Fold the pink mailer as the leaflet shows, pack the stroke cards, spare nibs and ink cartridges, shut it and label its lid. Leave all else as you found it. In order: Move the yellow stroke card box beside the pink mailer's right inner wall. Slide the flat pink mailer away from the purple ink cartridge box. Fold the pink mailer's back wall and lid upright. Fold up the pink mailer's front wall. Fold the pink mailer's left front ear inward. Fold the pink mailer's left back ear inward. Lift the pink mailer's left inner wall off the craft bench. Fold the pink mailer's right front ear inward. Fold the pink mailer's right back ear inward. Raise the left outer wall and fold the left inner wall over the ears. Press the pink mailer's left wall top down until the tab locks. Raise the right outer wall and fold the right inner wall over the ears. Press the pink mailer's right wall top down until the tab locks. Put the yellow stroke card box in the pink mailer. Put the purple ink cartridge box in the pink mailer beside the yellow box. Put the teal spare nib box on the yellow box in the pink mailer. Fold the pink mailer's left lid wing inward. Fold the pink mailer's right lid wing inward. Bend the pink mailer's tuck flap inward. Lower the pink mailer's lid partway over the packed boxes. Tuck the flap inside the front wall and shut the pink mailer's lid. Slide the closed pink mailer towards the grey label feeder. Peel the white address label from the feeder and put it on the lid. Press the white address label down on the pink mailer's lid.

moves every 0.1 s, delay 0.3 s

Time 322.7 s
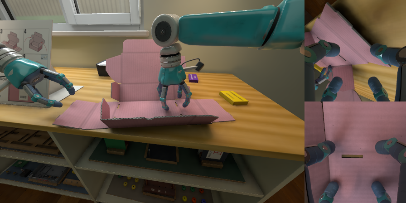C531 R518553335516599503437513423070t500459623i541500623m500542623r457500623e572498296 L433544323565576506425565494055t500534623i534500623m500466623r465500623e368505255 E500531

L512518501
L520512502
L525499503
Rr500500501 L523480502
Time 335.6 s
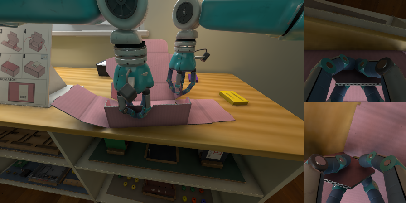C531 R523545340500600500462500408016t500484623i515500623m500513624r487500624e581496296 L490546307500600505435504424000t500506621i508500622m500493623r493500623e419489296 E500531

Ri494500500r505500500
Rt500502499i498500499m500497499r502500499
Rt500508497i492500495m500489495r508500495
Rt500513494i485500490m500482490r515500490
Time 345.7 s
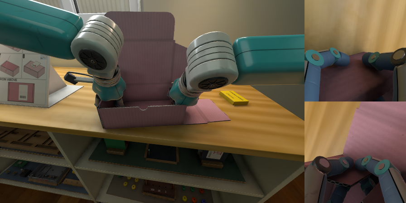C531 R521551332496573569461562432007t500488623i509500623m500508623r494500622e595508287 L467551331479582553429450550019t500520619i519500618m500488617r490500619e409487293 E500531

R503503500500501499500t500508495i486500491m499487492r514500491 Li483500491r521500484
R500501501499500500500t500502499i496500498m500496498r504500498 L496498499t500492496i486500493m500511493r518500487
R497499501498500500500t500499500i501500500m500501500r499500500 Lt500497499i493500497m500505497r512500492
R494497501497500500500t500498500i502500500m500502500r498500500 L497498498500500500500t500501500i497500499m500499500r508500495
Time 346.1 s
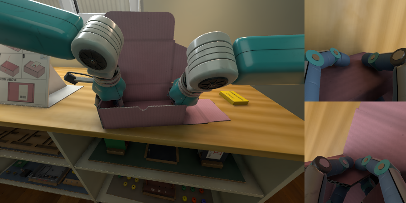C531 R521551332496573569461562432007t500488623i509500623m500508623r494500622e595508287 L467551331479582553429450550017t500520618i518500618m500489616r490500618e409487293 E500531

R494491500496501503500t500500499i500500499m500500499r500500499 L498499498t500502501i499500500m500495502r503500498
R500474493493506509500t500499500i501500500m500501500r499500500 L499502499501500500500t500506502i506500502m500488505r496500502
R506458486489512514500t500492500i509500500m500509500r489500500 L500505499502500500500t500506502i507500502r494500502
R511453484488515517500t500483500i520500499m500519500r477500500 L501507499502500500500i507500502m500493502r498500501
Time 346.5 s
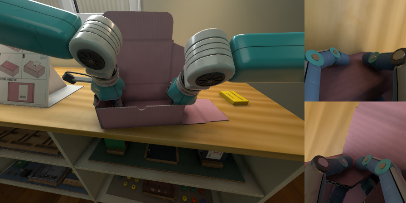C531 R519551333495575566461559429011t500486623i511500623m500510623r493500622e594507288 L466551331478582553429450549019t500522619i520500619m500489616r491500618e408487293 E500531

R513458487487517517500t500478500i526500499m500524500r470500499 L500510499i503500501m500498500
R516470492487520517500t500483500i521500500m500521500r477500500 L498513499502500501500i501500500m500501499r502500499
R514483498491517513500t500491500 L498513499i501500500m500501500r501500500
R498501501501498498500i505500500r495500501 L500499500500500500500m500500501
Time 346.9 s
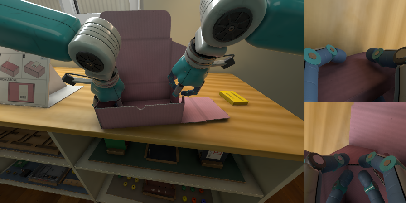C531 R522534327488583554437536431034t500474623i522500623m500522623r479500622e600503288 L466552331479581554429449549035t500528621i526500621m500479620r487500619e408488293 E500531

Lm500499500
L499500501
Lt500495499i495500499m500505499r506500498
hold
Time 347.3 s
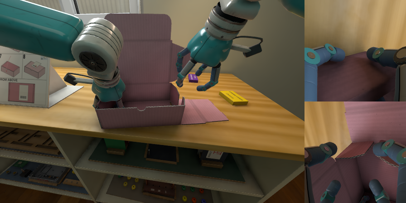C531 R524530325486586550428526436063t500461623i538500623m500538623r461500623e601503287 L466551331479583552429450550035t500528621i527500621m500479620r486500620e409487293 E500531

Lt500496500r506500499
Lt500498500i499500500
hold
Lm500500501r504500498
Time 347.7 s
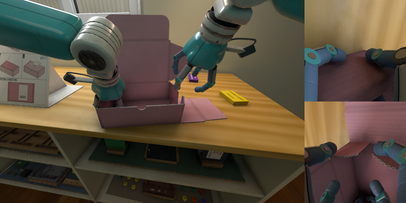C531 R524530326487586550428526436064t500461623i539500623m500539623r461500623e601503287 L466551331479582553429449549030t500526621i524500620m500482620r488500620e409488293 E500531

hold
L500503498m500499500
L500511498
R501497500499502502500 L500516498
R503494503496507507500 L500516498r502500499
